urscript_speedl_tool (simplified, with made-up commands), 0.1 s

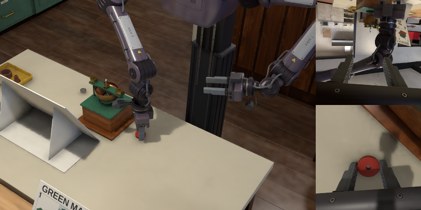R -30 1187 1281, 0 100 0, -18 0 98, 39. L 206 972 1303, -97 12 21, -21 0 -98, 53. Base. Camera 1200, 2 63 77, 100 -3 0

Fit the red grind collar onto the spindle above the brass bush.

right: speedl(in_tool([0.000, 0.000, 0.000, 0.00, 0.00, 0.00]), a=5)
right: rq_move(185)
left: speedl(in_tool([0.000, 0.000, 0.000, 0.00, 0.00, 0.00]), a=5)
left: rq_move(133)
set_base([0.000, 0.000, 0.00])
